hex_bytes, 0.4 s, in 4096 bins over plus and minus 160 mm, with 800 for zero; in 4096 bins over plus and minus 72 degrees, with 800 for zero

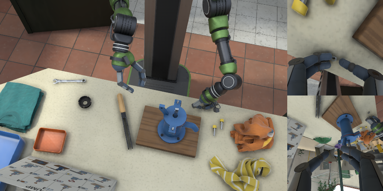R -23 951 535, 43 71 -56, 79 0 61, 30, tips 0 -24 146, 12 22 146, -12 23 147. L 305 1271 591, -8 100 -2, -96 -8 -26, 16, tips 0 17 129, 12 -15 130, -12 -16 131. Camera 1277, 1 89 46, 100 -1 0

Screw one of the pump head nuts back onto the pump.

800800800800800800C2F80080080080080080080080080080A7FF803800800800EF48007C47FF8008377FE800839806
